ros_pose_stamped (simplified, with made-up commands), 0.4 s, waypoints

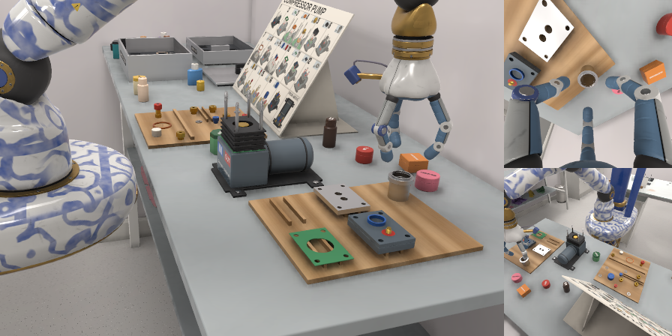R 650 -132 98, 6 -3 -100, 95 32 5, 62, tips 0 -39 146, 33 19 146, -34 19 146. Base. Camera 167 -825 406, 28 87 -40, 96 -29 3
pose: {position: {x: 0.6498, y: -0.1321, z: 0.0983}, orientation: {x: 0.585, y: 0.811, z: 0.004, w: 0.034}}
gripper: {position: 0.0619}
thumb: {thumb_x: 0.0000, thumb_y: -0.0392, thumb_z: 0.1461}
index: {index_x: 0.0335, index_y: 0.0193, index_z: 0.1463}
middle: {middle_x: -0.0340, middle_y: 0.0193, middle_z: 0.1464}
base: {forward: 0.0000, left: 0.0000, turn_left: 0.000}

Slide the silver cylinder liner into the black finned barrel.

pose: {position: {x: 0.6517, y: -0.1327, z: 0.0963}, orientation: {x: 0.548, y: 0.836, z: 0.001, w: 0.006}}
thumb: {thumb_x: 0.0000, thumb_y: -0.0399, thumb_z: 0.1460}
index: {index_x: 0.0332, index_y: 0.0192, index_z: 0.1463}
middle: {middle_x: -0.0343, middle_y: 0.0198, middle_z: 0.1464}
base: {forward: -0.0001, left: -0.0002, turn_left: -0.001}
